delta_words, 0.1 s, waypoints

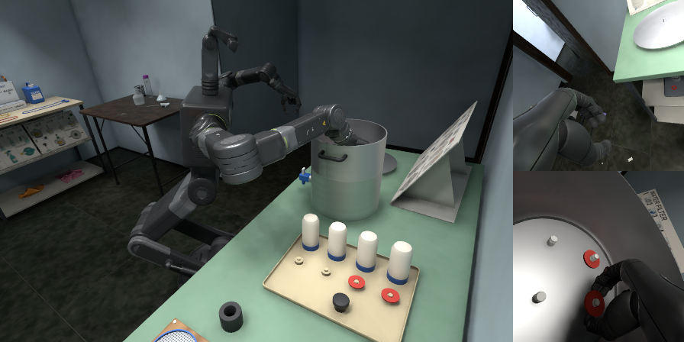R 269 482 845, 7 99 -12, 86 0 51, 36, tips 15 20 125, 24 71 125, 6 71 125, -10 43 56, -22 42 50. L 132 481 1478, 0 100 0, -100 0 -2, 26, tips 15 -26 124, 24 -67 125, 6 -67 125, -10 -41 66, -21 -39 60. Base. Camera 641, -4 48 88, 100 8 0

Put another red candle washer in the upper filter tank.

R left 1 up 1 tipaway 0 open 3t500499500i500502500m500502500r500500500l500500500 L near 1 tipaway 1 close 1t500500500i500499500m500500500r500500500l500500500 B500500500
